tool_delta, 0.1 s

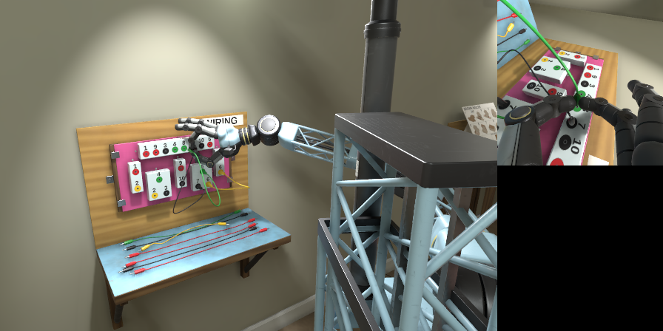R -202 276 1120, -98 22 2, -22 -96 -15, 4, tips 0 -20 159, 30 93 177, 0 7 162, -30 93 177. Base. Camera 1342, 0 29 96, 100 1 0

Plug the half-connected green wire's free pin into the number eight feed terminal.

R493499506500500500496t500509495i500500500m500486491r500500500 B500500500
